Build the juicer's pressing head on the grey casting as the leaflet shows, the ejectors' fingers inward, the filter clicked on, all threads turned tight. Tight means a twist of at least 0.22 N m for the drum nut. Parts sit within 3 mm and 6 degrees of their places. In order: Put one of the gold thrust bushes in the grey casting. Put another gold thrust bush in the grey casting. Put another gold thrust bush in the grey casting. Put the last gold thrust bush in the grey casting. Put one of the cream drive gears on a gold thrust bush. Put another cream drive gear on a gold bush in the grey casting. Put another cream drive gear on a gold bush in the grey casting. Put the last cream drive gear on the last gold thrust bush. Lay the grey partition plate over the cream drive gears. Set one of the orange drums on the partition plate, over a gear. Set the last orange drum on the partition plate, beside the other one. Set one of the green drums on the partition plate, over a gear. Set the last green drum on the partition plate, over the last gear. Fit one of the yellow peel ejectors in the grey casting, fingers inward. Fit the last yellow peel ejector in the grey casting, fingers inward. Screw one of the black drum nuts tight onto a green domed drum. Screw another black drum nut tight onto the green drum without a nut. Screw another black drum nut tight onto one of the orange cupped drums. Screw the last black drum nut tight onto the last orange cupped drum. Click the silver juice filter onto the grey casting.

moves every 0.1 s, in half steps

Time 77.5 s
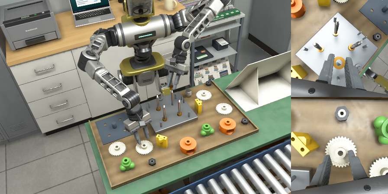C542 R476751460514597480419500441035e421681522 L513727521471588463422500563022e577649584

L500502525
L500500508
hold
L500500500
R500502500 L500502500
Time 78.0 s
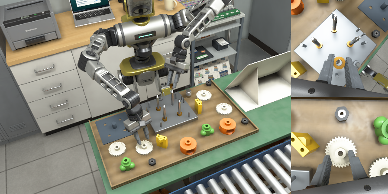C542 R476752460514597480419500441035e421681522 L513727523471588464422500563022e579649586

R500508500 L498512500
R500516498 L498522500e503512489
R500520498 L500526500e507518486
R500520500 L502526500e507520488
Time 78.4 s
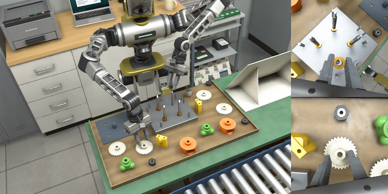C542 R476754460514597481419500441035e421682522 L513731523471588464422500563022e579651583

R500518500 L500530500e509524485
R500516500 L500536500e512532481
R500514500 L500546500e513538478
R500514500 L500554500e513546476
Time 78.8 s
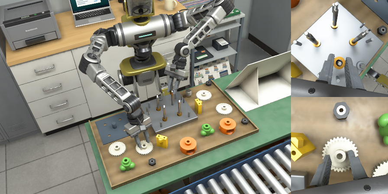C542 R476758460514597480419500441035e421684521 L513739523471588464422500563022e582658579

R500512500 L500562500e514558474
R500510500 L500564500e512556474
R500508500 L500556500e503540479
R500508500 L500544500
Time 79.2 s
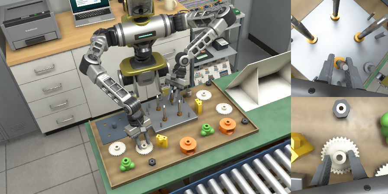C542 R476760460514597480419500441035e422685521 L513752523471588464422500563022e583669574

R500506500 L500530500
R500504500 L500520500e507526494
R500502500 L500510500e508522498
R500502500 L502504500e509516502
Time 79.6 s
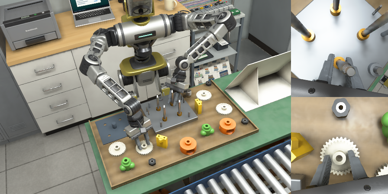C542 R476761460514597480419500441035e422686521 L513757523471588464422500563022e584674573

L500502500
hold
hold
R500500500500500500479 L500502500500500500513
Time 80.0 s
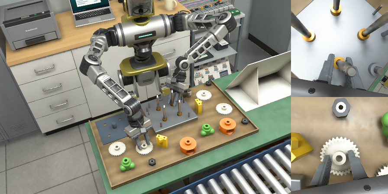C542 R476761460514597480419500441035e422686521 L513757523471588463422500563022e585675573

hold
hold
hold
R500496500 L500494500
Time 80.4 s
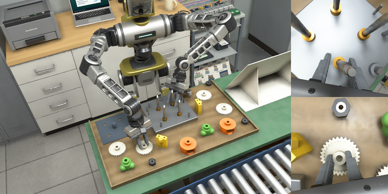C542 R476761460514597480419500441024e422686521 L513758523471588463422500563035e585675573

R500474500 L500472500
R502448501 L500446500
R504424507 L500420500
R510414516 L500404502
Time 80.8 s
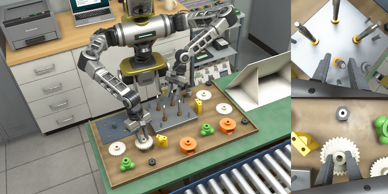C542 R477749461514597480419500441024e421681522 L513744522471588463422500563035e586669576

R523416533 L507408504501496498500e504454534
R536424553 L519422510505490497500e504460534
R545434565e504444517 L537448515511480493500e508470533
R549444572e509448518 L551474522515474492500e510478531
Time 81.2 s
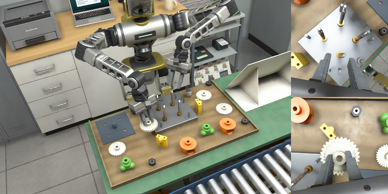C542 R485733473514597480419500441024e420669525 L519730525478591465416500554035e587661584

R552456576e513456517 L558496525516470492500
R555462579e518462516 L560510526516470490500
R556468581e523464517 L560520526518470491500
R555476577e527468516 L560526526519468493500
